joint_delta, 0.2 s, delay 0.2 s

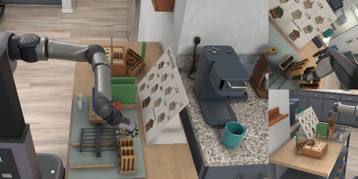R joints 95 89 -88 86 127 -85 -94, -216 -593 956, 1 0 -100, 10 -100 0, 46, tips 13 -1 104, 13 79 105, 5 36 62, -8 34 55. Torso joints 799. Base. Camera -1024 -564 1897, 76 -4 -65, 0 -100 6

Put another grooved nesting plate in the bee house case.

R504501506498500510494499t500500500i500501500m500500499r500500500 B500500500
